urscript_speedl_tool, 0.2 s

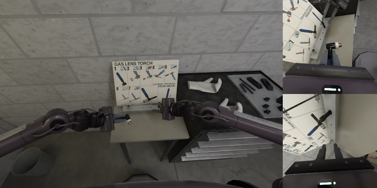R 75 537 368, -67 57 48, 2 65 -76, 26. L -101 531 293, 65 64 40, 22 34 -91, 13. Base. Camera 651, 0 75 66, 100 0 0

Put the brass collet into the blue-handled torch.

speedl(in_tool([0.071, 0.020, 0.015, 0.28, 0.69, -1.71]), a=5) # right
rq_move(195) # right
speedl(in_tool([-0.087, -0.002, -0.082, -0.28, 0.01, -0.29]), a=5) # left
rq_move(254) # left
set_base([0.000, 0.000, 0.00])
